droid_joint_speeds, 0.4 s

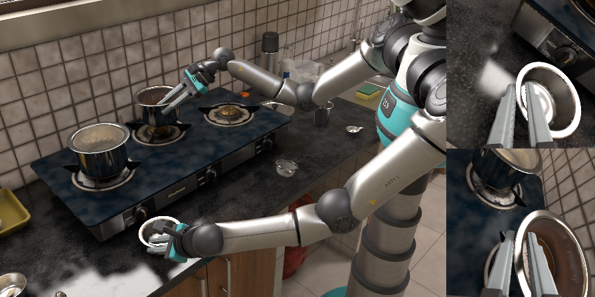R joints 37 19 4 80 -146 67 -61, 634 -271 237, 79 20 -58, 55 -67 51, 16. L joints 35 5 -2 46 -128 43 -25, 618 103 44, 66 -48 -58, -18 -85 49, 12. Torso joints 331. Camera 405 828 804, 4 -84 -54, -100 -4 -2

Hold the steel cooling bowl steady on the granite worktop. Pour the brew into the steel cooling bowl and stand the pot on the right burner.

[-0.24, -0.01, -0.05, 0.54, 0.26, 0.50, -0.09, 1.00, -0.12, 0.01, -0.03, 0.24, 0.14, 0.46, -0.34, 0.90, 0.001]
